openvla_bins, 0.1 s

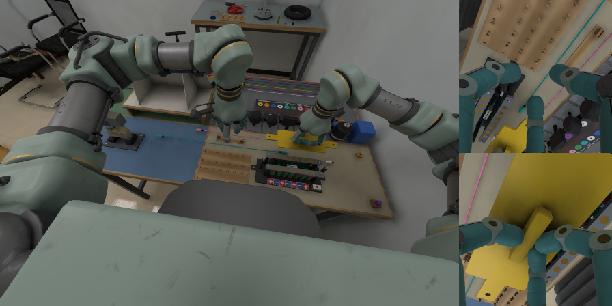R 269 -43 572, 0 51 86, -16 85 -51, 8, tips 0 -21 132, 6 5 132, -6 5 133. L -1 -67 499, 0 51 86, -79 -53 32, 33, tips 0 24 146, 21 -12 146, -22 -13 147. Base. Camera 615, 0 -51 -86

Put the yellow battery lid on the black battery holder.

127 132 127 128 128 128 0 128 128 128 128 128 128 128 128 128 128 128 128 128 128 128 60 128 128 128 128 128 128 128 128 128 128 128 128
